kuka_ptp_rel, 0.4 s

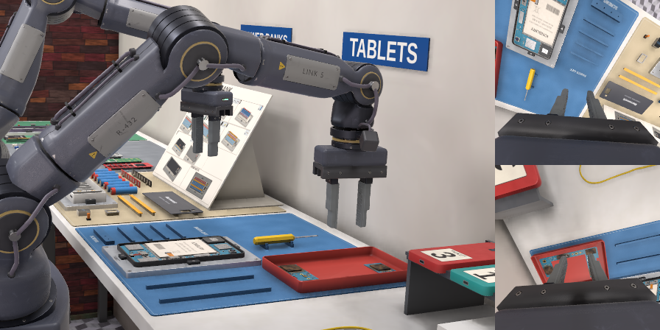R joints -3 44 3 58 -23 80 -72, 602 -220 974, 0 0 -100, -99 14 0, 40. L joints -17 27 -11 79 -15 77 32, 511 200 1025, 1 0 -100, -35 94 0, 36. Torso joints 470. Base. Camera -86 -1355 1301, 40 90 -18, 92 -40 4

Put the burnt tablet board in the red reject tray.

R: PTP_REL {A1 1.42, A2 -13.44, A3 -1.64, A4 13.48, A5 1.36, A6 -0.85, A7 6.10}
L: PTP_REL {A1 0.03, A2 0.07, A3 0.00, A4 -0.08, A5 0.02, A6 0.02, A7 -0.03}
